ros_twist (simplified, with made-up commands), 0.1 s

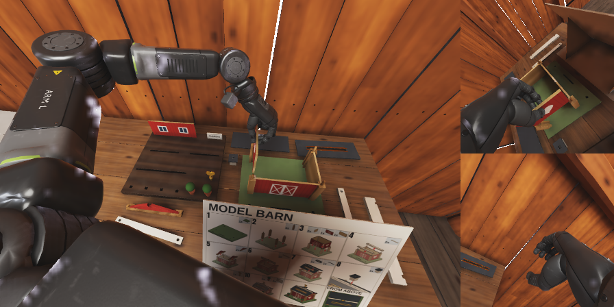R 409 -371 1290, 49 9 -86, 85 15 50, 40, tips 15 20 124, 21 74 125, 4 74 125, -12 75 122, -27 77 109. L 435 92 1029, -7 10 -99, -16 98 11, 1, tips 17 -41 124, 22 -57 123, 4 -55 121, -10 -40 66, -22 -39 60. Base. Head 22 51. Camera 67 27 1426, 57 24 -79, 38 -93 -1

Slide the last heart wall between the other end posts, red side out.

right_twist: {linear: {x: 0.000, y: 0.000, z: 0.000}, angular: {x: 0.00, y: 0.00, z: 0.00}}
right_gripper: {position: 0.040}
right_thumb: {thumb_x: 0.000, thumb_y: 0.000, thumb_z: 0.000}
right_index: {index_x: 0.000, index_y: 0.000, index_z: 0.000}
right_middle: {middle_x: 0.000, middle_y: 0.000, middle_z: 0.000}
right_ring: {ring_x: 0.000, ring_y: 0.000, ring_z: 0.000}
right_little: {little_x: 0.000, little_y: 0.000, little_z: 0.000}
left_twist: {linear: {x: -0.003, y: 0.000, z: -0.027}, angular: {x: 0.00, y: 0.00, z: 0.00}}
left_gripper: {position: 0.000}
left_thumb: {thumb_x: 0.000, thumb_y: 0.000, thumb_z: 0.000}
left_index: {index_x: 0.000, index_y: 0.000, index_z: 0.000}
left_middle: {middle_x: 0.000, middle_y: 0.000, middle_z: 0.000}
left_ring: {ring_x: 0.000, ring_y: 0.000, ring_z: 0.000}
left_little: {little_x: 0.000, little_y: 0.000, little_z: 0.000}
cmd_vel: {linear: {x: 0.000, y: 0.000}, angular: {z: 0.00}}
head: {pan: 0.00, tilt: 0.00}
